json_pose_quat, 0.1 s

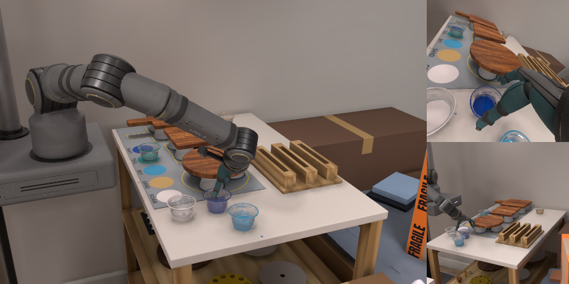R 429 -137 70, -29 22 -93, 61 80 0, 81, tips 12 -10 103, 20 88 105, 5 90 105. Base. Camera 53 -1080 616, 33 86 -38, 94 -35 0
{"arm": {"position": [0.429, -0.137, 0.070], "rotation": [0.175, -0.314, -0.931, -0.059], "gripper": 0.081, "thumb": [0.012, -0.010, 0.103], "index": [0.020, 0.088, 0.105], "middle": [0.005, 0.090, 0.105]}, "base": [0.000, 0.000, 0.000]}

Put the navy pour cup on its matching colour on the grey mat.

{"arm": {"position": [0.426, -0.132, 0.039], "gripper": 0.080, "thumb": [0.012, -0.010, 0.104], "index": [0.020, 0.089, 0.104], "middle": [0.005, 0.089, 0.105]}}
